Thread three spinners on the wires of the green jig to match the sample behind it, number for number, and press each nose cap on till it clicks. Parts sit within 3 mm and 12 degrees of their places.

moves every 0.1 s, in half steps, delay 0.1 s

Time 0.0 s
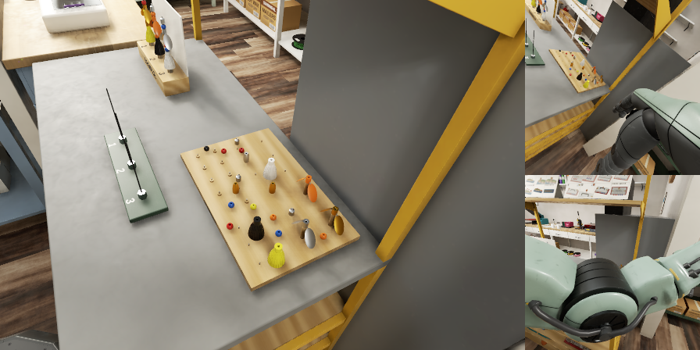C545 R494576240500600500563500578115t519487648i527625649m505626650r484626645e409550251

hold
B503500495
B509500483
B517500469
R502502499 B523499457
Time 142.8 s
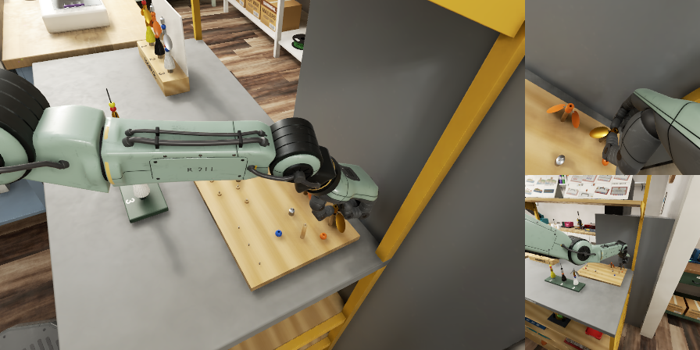C545 R540624349506600502592494538000t523541628i525567630m508553584r487548574e427557316

R479450512t500505498m500500496r500501497
R459464521m500500496r500501497
R447470525
R438472530t501505498m500500497r500501497
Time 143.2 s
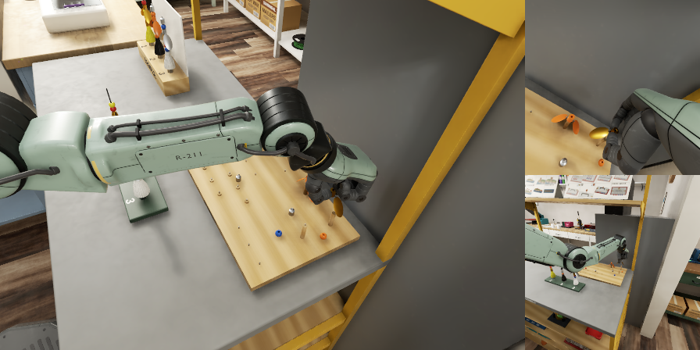C545 R533615353506600502592493538000t522542628i525567630m508553579r487549570e419567317

R427472534501500502500
R418472539m500501498r500501498
R413472543
R408470547m500501499r500502499
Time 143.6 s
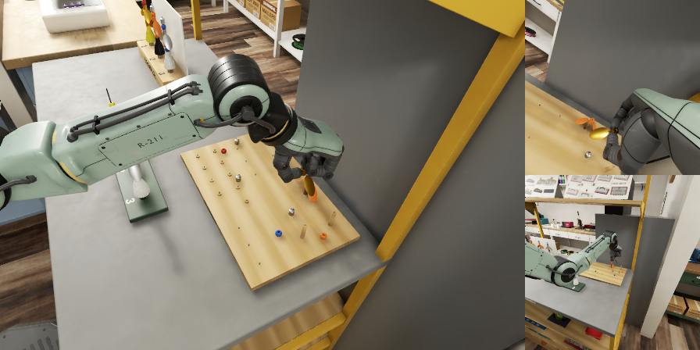C545 R518609359507600503592493538000t522542628i525567630m508553577r487550568e406578320

R408470545
R408472545
R408472545
R410472544499502503500
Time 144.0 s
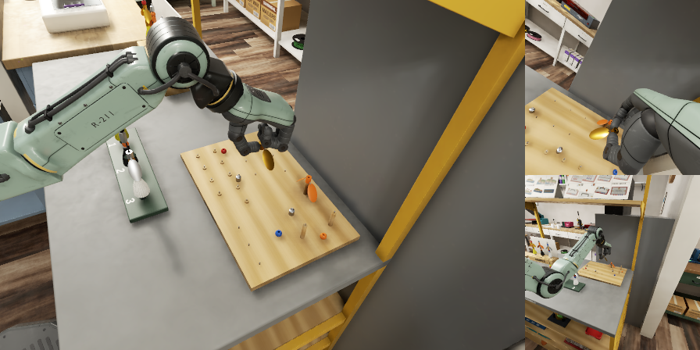C545 R497602369507600503592493538000t522542628i525567630m508554576r487552567e394585323

R408472545
R408472545
R408472547
R408474547
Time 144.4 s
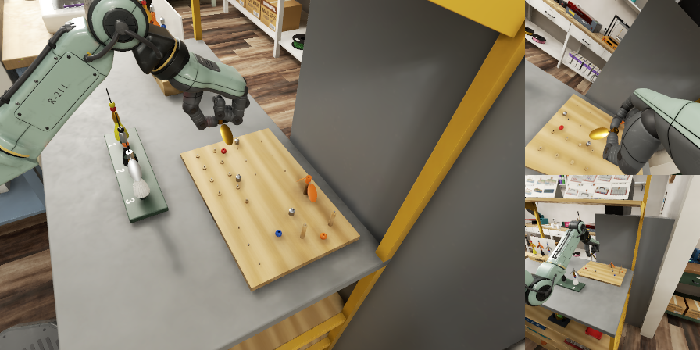C545 R477596378507600502593493537000t522542628i525567630m508554576r487552567e384589326

R408476545
R406476546
R406478548
R406480548
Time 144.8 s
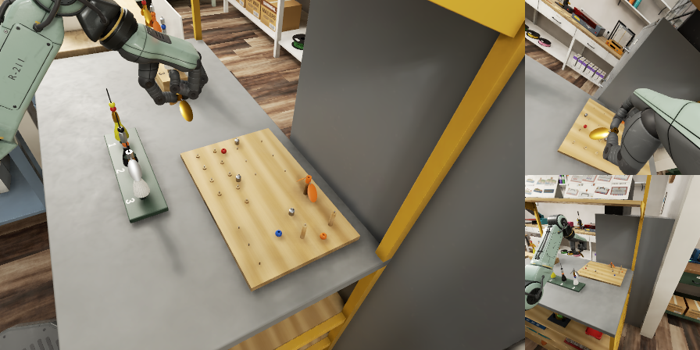C545 R454590389507600502593493537000t522542628i525567630m508554576r487552567e376591329

R406482546
R404488546
R404494546499500503500
R408506547
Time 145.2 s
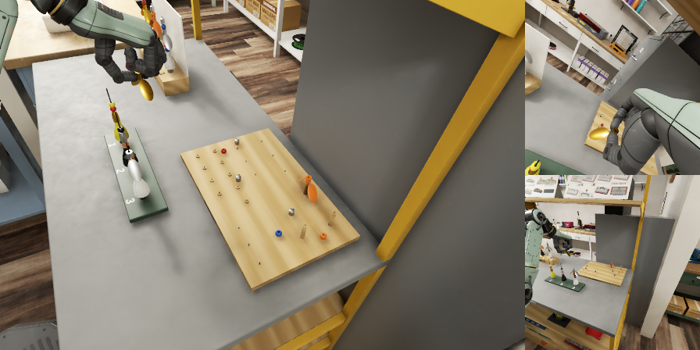C545 R436587398507600502593493536000t522542628i525567630m508554576r487552567e368592333

R414520545
R432536535501500502500
R457546522
R478544510
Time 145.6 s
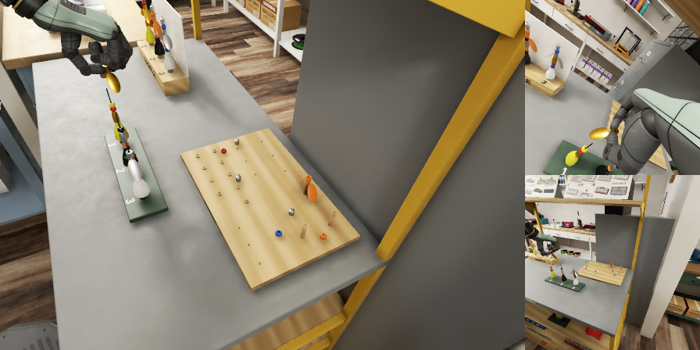C545 R418593407506600502593493536000t522542628i525567630m508554576r487552567e360594332

R491534503
R498520501
hold
R500502500
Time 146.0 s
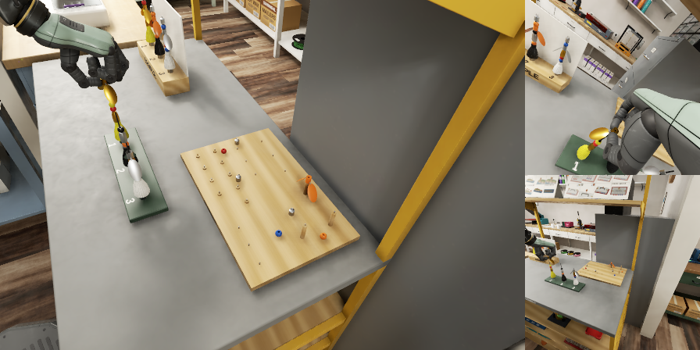C545 R417599407506600502593494536000t522542628i525567630m508554576r487552567e358595329

hold
hold
hold
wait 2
R499500503500512500500
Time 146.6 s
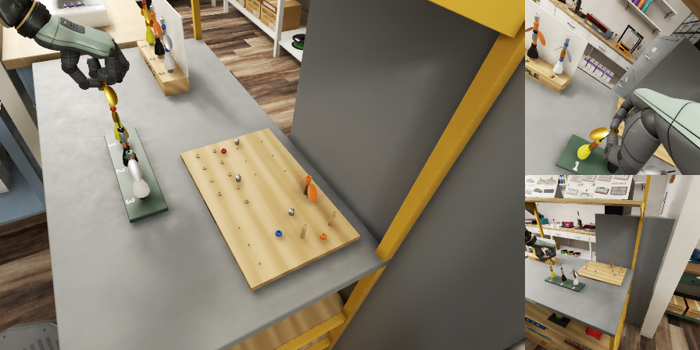C545 R417599407506600502594494535000t522542628i525567630m508554576r487552567e358596329

R499500503500522500500
R499502503499526498500
R500502500499526498500
R498500501500516500500
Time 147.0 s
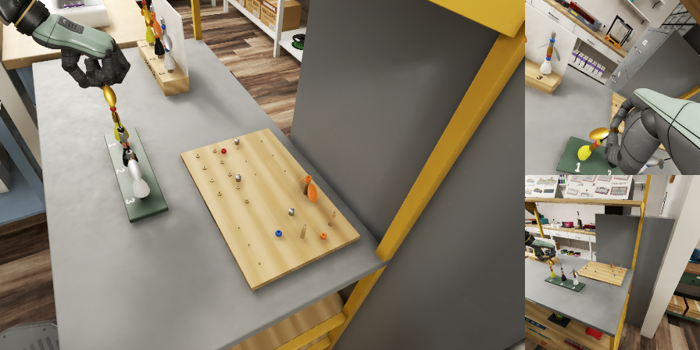C545 R417599407507600501598493517000t522542628i525567630m508554576r487552567e358595332

R500500500
R502506499
R500512500t502505498
R500514500
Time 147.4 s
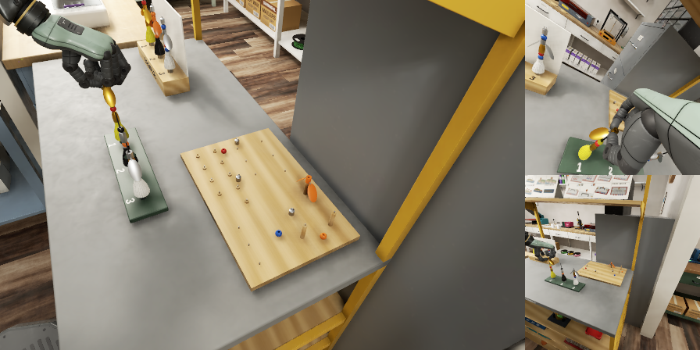C545 R417600407506600501598493516000t522542628i525567630m508554576r487552567e358595332

R500516500
R500524500
R500532500
R500532500
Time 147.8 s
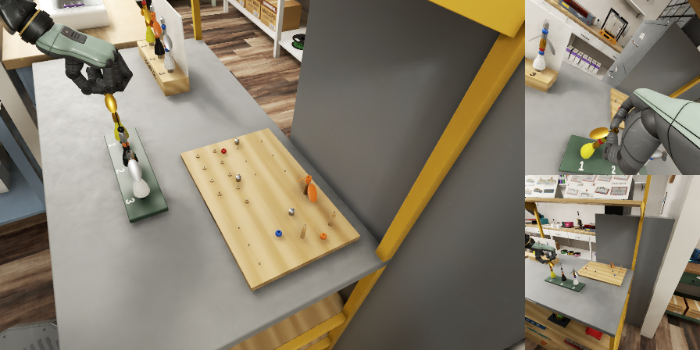C545 R417607407506600501598494516000t522542628i525567630m508554576r487552567e356595330

R500528500
R500518500
R500508500
hold
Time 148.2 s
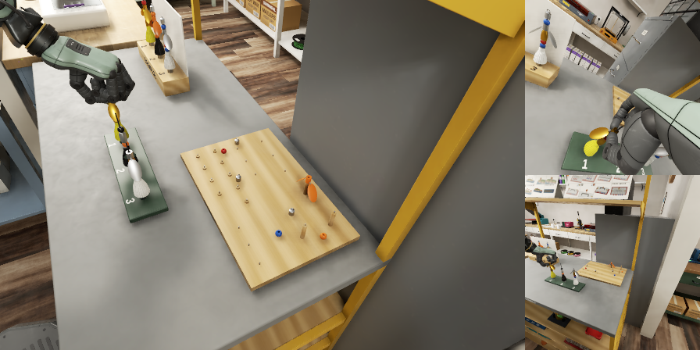C545 R417610407506600501598493516000t522542628i525567630m508554576r487552567e356596328

hold
Rt501504499i500496499
Rt500501500i500499500
Rt500499500i500500499
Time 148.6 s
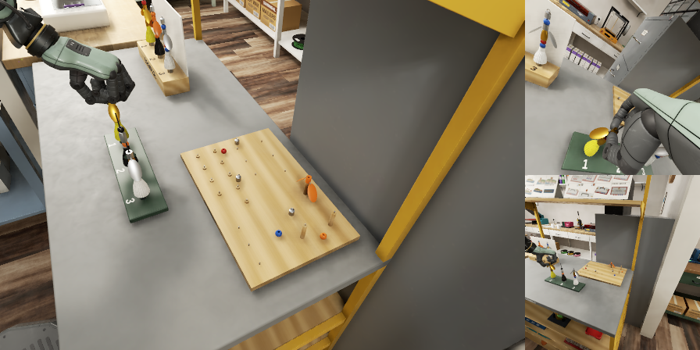C545 R417610407506600501598493516001t522541629i525568631m508554576r487552567e356596328

Ri500501499
Rt500499499
Ri500501500
Rt500497500i500503500
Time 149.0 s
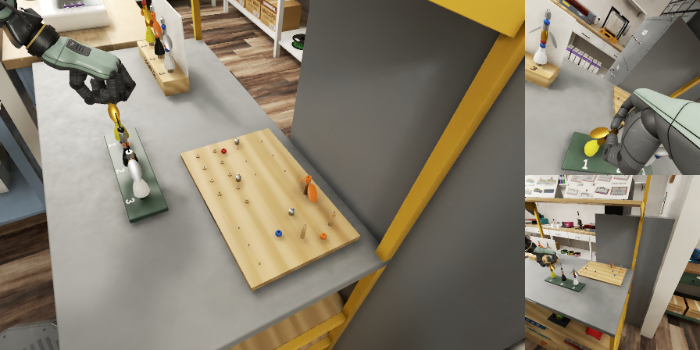C545 R417610407506600501598493516003t522539628i525569630m508554576r487552567e356596328

Rt500494501i499508500m500499504r500498503
Rt500495501m500498508r500497507
Rt500498500m500498509r500497508
Rt501501500i500501500m500500507r500498508
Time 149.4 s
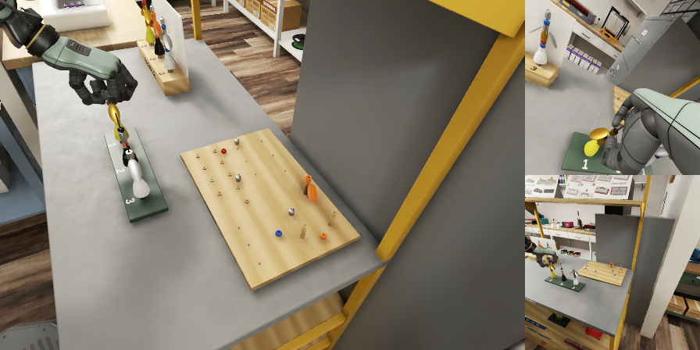C545 R417610407506600501598493516010t522535628i524577630m508552585r487549575e356596328

Rt500502500m500501505
Rt500501500m500501504r500500503
Rr500500502
hold
R500498500
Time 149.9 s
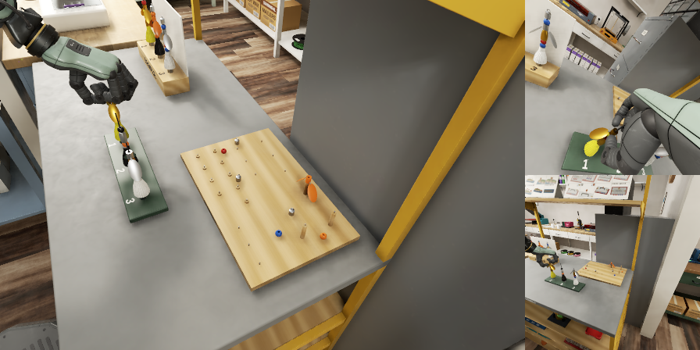C545 R417610407506600501598493516009t522536628i524577630m508553589r487548579e356596328

R500488500
R500474500
R500450500
R504430499
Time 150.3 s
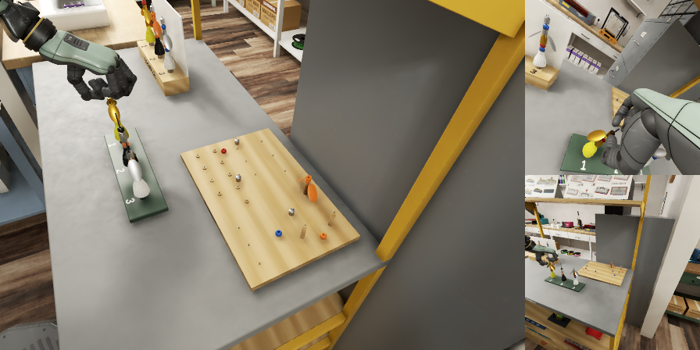C545 R417601407507600502598493516009t522536628i524577630m508553589r487548580e357595330

R517416494500498500500
R536412487
R562430478498496501500
R584454473498492501500
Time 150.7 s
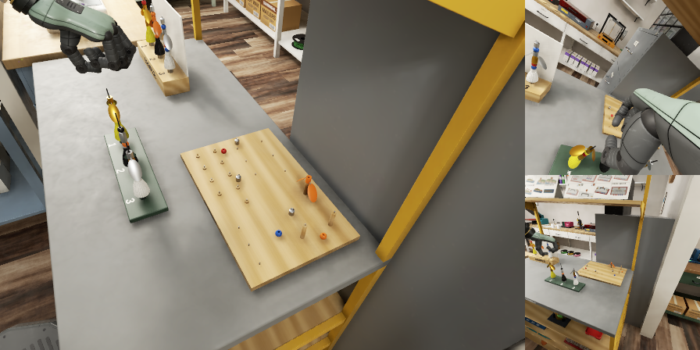C545 R427585404506600501598493519009t522536628i524577630m508553589r487548580e364591339

R595480469500492500500
R598496466500492500500
R598508466500492500500
R596518466499492498500
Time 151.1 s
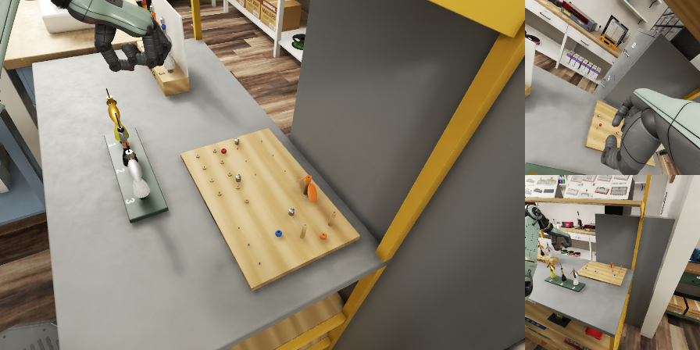C545 R449585397505600501597495526009t522536628i524577630m508553589r487548580e375588338

R597524468501492497500
R597526468501492497500
R596530466501492497500
R594532467502494499500
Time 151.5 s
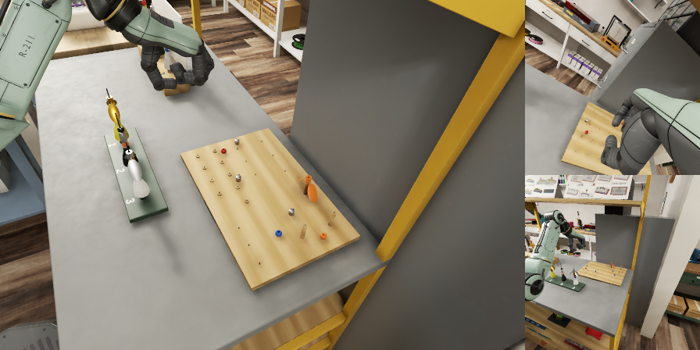C545 R470591389505600502595495532009t522536628i524577630m508553589r487548580e384587333

R595534469502494499500
R595534469501492497500
R593536470501492497500
R593536470501492497500
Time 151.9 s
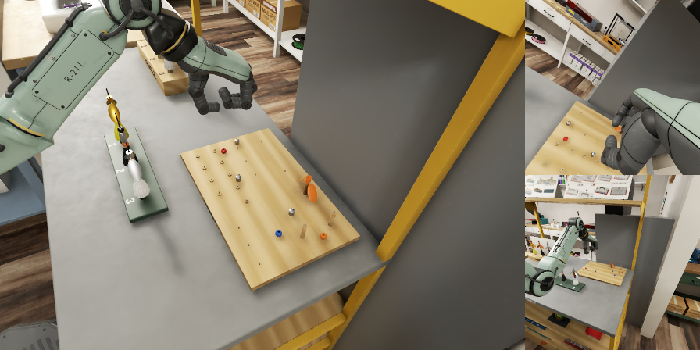C545 R489597383505600502593495537009t522536628i524577630m508553589r487548580e394583330

R593538470501494497500
R591540468501494497500
R591542470501492497500
R589542471501492497500
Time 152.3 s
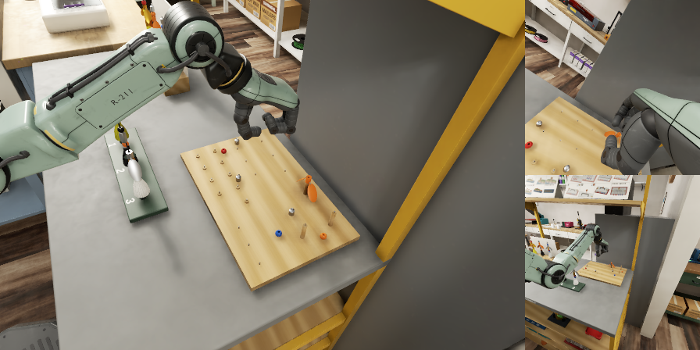C545 R509605376504600502591495542009t522536628i524577630m508553589r487548580e406576327

R584542473501494497500
R574544476501494497500
R557544482
R542544485501498497500
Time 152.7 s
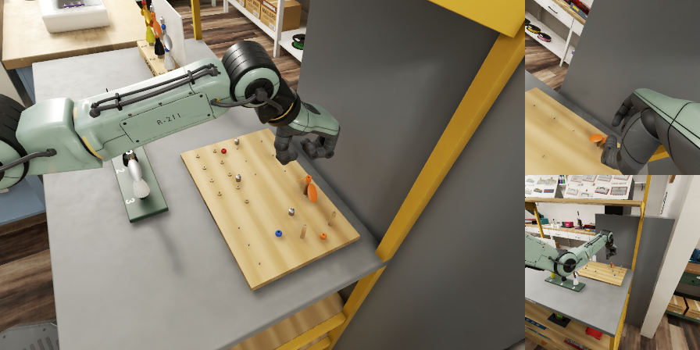C545 R526615371504600503589495546009t522536628i524577630m508553589r487548580e417566325

R523538494
R508530499
R501518502499500498500
hold
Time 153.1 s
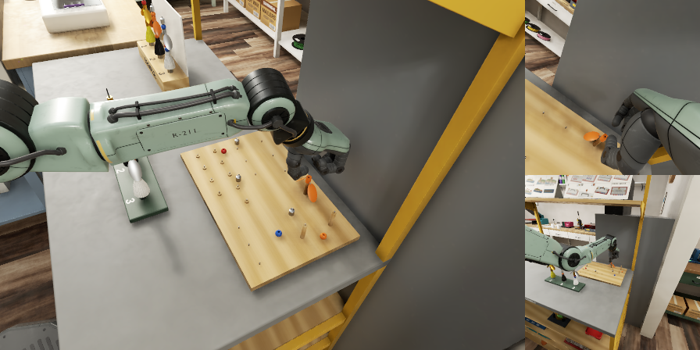C545 R529621370505600503588495547009t522536628i524577630m508553589r487548580e420564324

hold
hold
hold
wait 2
R500510500
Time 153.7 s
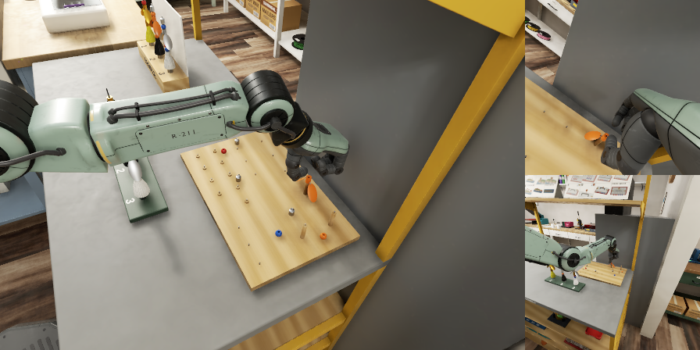C545 R529621370505600503588494547009t522536628i524577630m508553589r487548580e420564325

R500518500
R500526500
R501530502
R498526501
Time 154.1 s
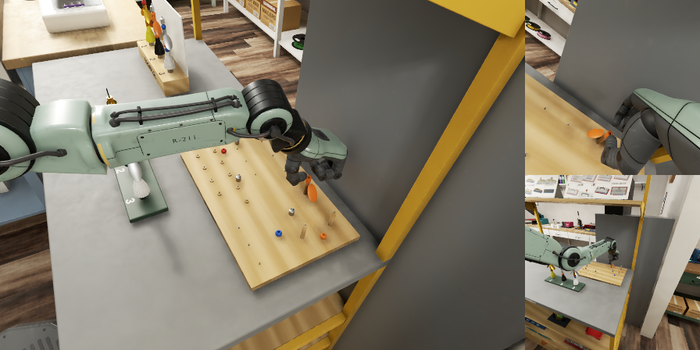C545 R529627370505600503588494547009t522536628i524577630m508553589r487548580e420563325

R498518501t500501500i500499500
R498512501t500504500i500495500
R500504500
Ri500495500
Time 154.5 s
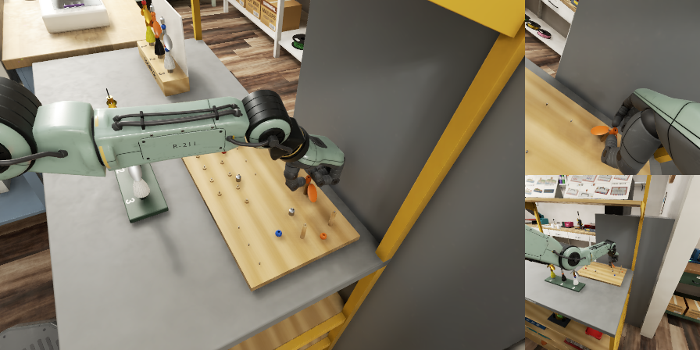C545 R529629370505600503588494547005t522539628i524573630m508553589r487548580e420563325

Rt500502500i501495500
Ri501495500
Rt500502500i501495500
Rt500499500i500499500
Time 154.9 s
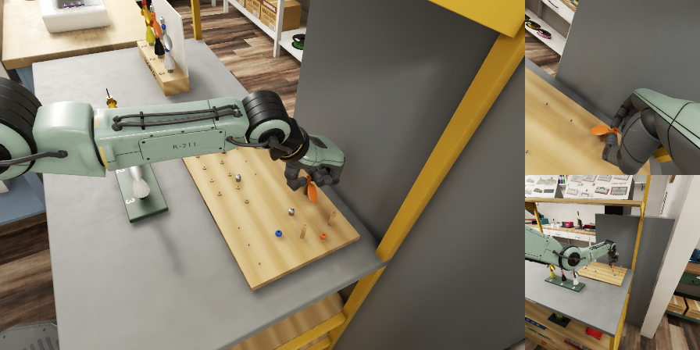C545 R529629370505600503588494547001t522541629i525568631m508553589r487548580e420563325

Rt500502498i500498498m500500498r500500498
R500500500t501504497i501496497m500500496r500500496
R500490500
R500476500t501505498i501495498m500500496r500500496
R500458500t500505499m500500496r500500497
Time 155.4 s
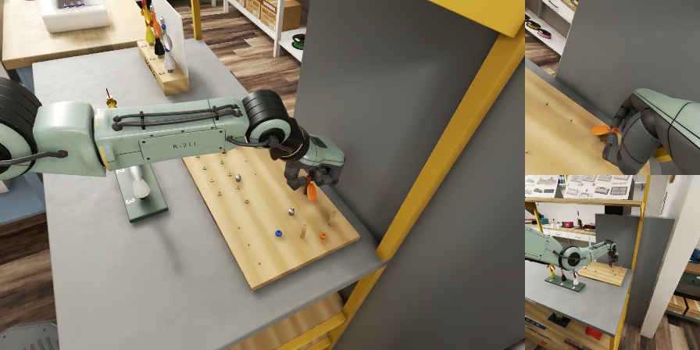C545 R529627370505600503588494547000t523541627i525567630m508553585r487548575e420563325

R496444501m500500496r500500497
R478440503t500505499i500495498m500500496r500501497
R458442506500500500500t501506498m500500496r500501497
R441448508r500501497
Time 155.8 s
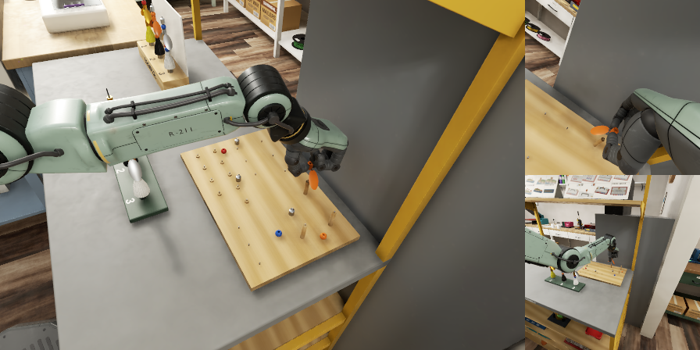C545 R526616370506600503588494547000t522542628i525567630m508553580r487549572e415569324

R428456512i501494497m500500497r500501497
R418466514
R410470515m500501498r500501498
R402470517
